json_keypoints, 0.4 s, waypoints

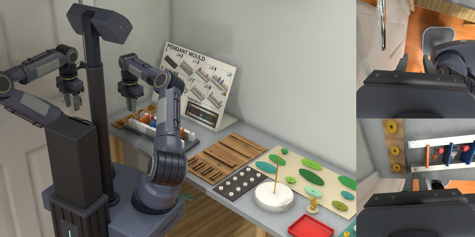R 439 248 105, 0 0 -100, -9 -100 0, 14. L 182 342 213, 0 0 -100, -9 -100 0, 40. Camera -1077 -991 1236, 71 47 -52, 55 -84 0
{"right": {"points": [438.6, 248.6, 225.3, 440.2, 265.1, 105.2, 437.3, 231.2, 105.3]}, "left": {"points": [182.4, 341.9, 333.4, 179.9, 312.1, 213.4, 185.1, 371.7, 213.4]}}

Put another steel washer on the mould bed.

{"right": {"points": [438.7, 248.5, 216.4, 439.8, 258.4, 96.4, 438.0, 238.5, 96.4]}, "left": {"points": [182.5, 341.6, 333.4, 180.0, 311.5, 213.4, 185.2, 371.7, 213.4]}}
